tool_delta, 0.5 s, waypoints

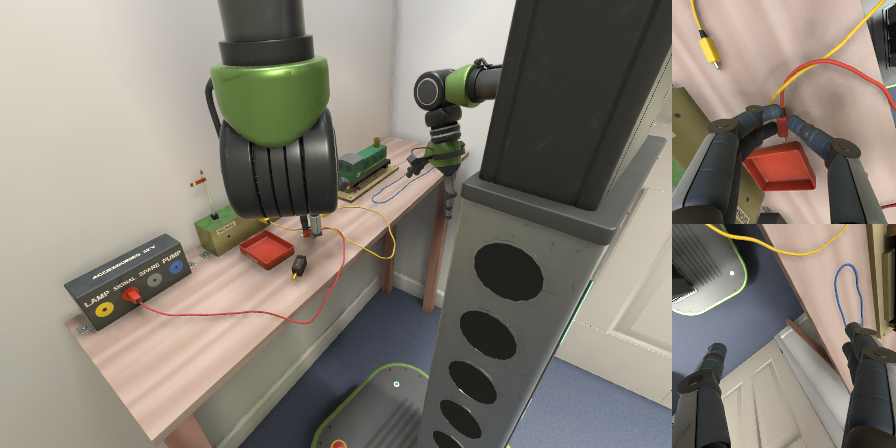R 209 380 702, -7 94 32, -39 -32 86, 126, tips 0 -75 146, 12 74 147, -12 74 147. L -76 421 617, -7 97 24, 30 25 -92, 6, tips 0 11 145, 12 -12 146, -12 -12 147. Base. Camera 464, -3 55 83, 100 5 0

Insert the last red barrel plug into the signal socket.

R500500500i500500500m500500500 L407514474495501571494t500488495i500508497m500512495 B500500500
